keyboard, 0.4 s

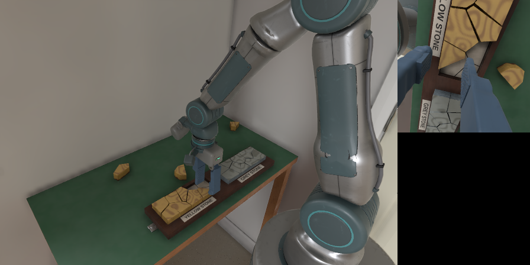R 36 581 605, 1 100 0, -67 1 74, 48. Base. Camera 643, 3 55 83, 100 -5 0

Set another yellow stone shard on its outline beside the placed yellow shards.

> a54 r15 w11 i1 q20 j1 z28
